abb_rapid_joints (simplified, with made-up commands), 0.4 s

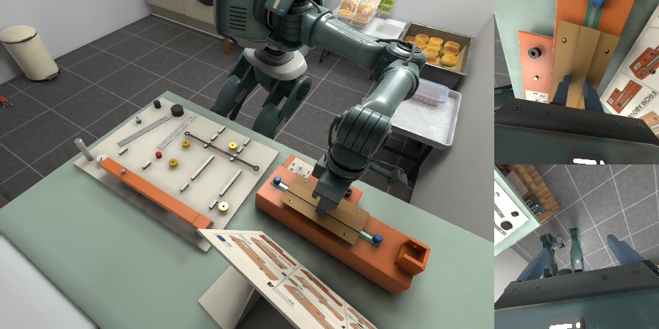R joints 147 49 -116 110 -50 97 -125, 357 -214 268, 0 0 -100, 0 -100 0, 110. L joints 81 93 -73 80 -91 97 -89, 342 628 88, 2 1 -100, 97 25 2, 26. Torso joints 253. Base. Camera 649 726 561, -41 -46 -79, -77 64 2
T_ROB_R: MoveAbsJ [147.0,48.5,-115.6,110.0,-50.2,97.0,-124.6], v10, fine, tool0;
T_ROB_R: g_MoveTo 110.0;
T_ROB_L: MoveAbsJ [80.9,92.9,-72.5,79.9,-91.4,97.3,-88.8], v10, fine, tool0;
T_ROB_L: g_MoveTo 26.5;
Set_torso [252.8];
Set_base [0.0,0.0,0.0];

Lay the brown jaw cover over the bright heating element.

T_ROB_L: MoveAbsJ [79.8,93.3,-73.5,80.2,-90.8,95.3,-88.7], v30, fine, tool0;
T_ROB_L: g_MoveTo 22.8;
Set_base [0.2,-0.1,0.0];
